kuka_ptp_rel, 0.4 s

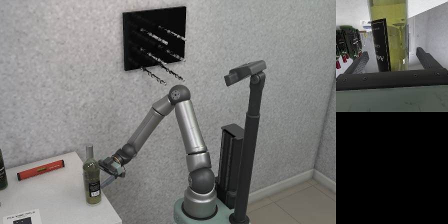R joints 102 34 50 131 87 50 -155, 441 -252 115, 93 31 -21, -32 95 0, 110. Torso joints 502. Base. Camera 882 1130 1179, -45 -77 -45, -87 50 2

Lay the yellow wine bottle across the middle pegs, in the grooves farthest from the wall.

PTP_REL {A1 -1.93, A2 3.69, A3 0.50, A4 -0.46, A5 3.60, A6 0.44, A7 -4.63}
